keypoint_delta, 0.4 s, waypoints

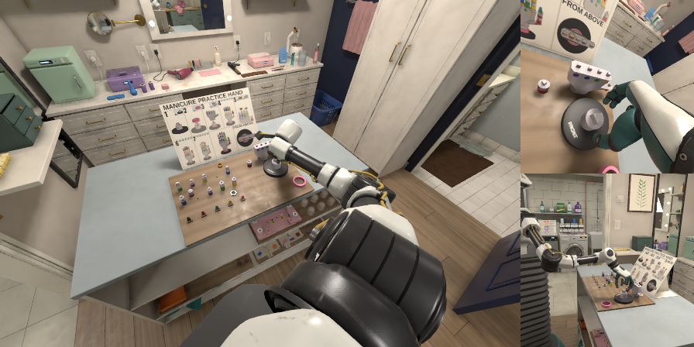R 87 579 655, 0 100 0, 0 0 100, 56, tips 15 11 124, 24 82 125, 6 83 125, -10 40 65, -21 39 58. Base. Head -48 46. Camera 677, 1 73 68, 100 -1 0

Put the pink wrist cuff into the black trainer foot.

R545498460464500516539499486t500500500i500500500m500500500r500500501l500500501 B500500500 E501500
